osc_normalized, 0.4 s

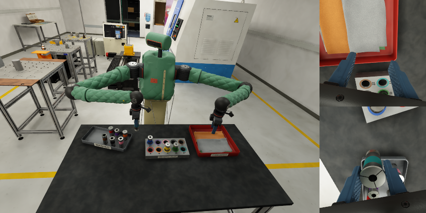R 628 -165 1042, -1 -1 -100, 100 -1 -1, 37. L 687 368 1057, 0 0 -100, 97 -26 0, 56. Base. Camera 1454 -87 1747, -83 8 -56, 4 100 7

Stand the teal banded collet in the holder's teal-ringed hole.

[0.132, 0.495, -0.004, -0.001, -0.014, 0.012, 0.52, -0.001, 0.002, 0.000, 0.000, 0.000, 0.000, -0.02, 0.000, 0.000, 0.000]
